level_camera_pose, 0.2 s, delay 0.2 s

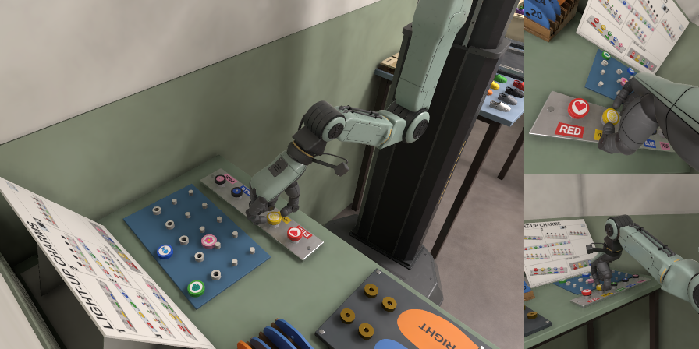R 35 688 642, -1 100 -1, -90 -1 -44, 20, tips 22 28 129, 23 84 130, 8 52 90, -13 48 79. Camera 1535, 1 65 76, 100 -1 0
R509672411499600499410499456020t500500500i500500500m500500500r500500500

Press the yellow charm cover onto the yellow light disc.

R509672411499600499410498456013t500504500i501494500
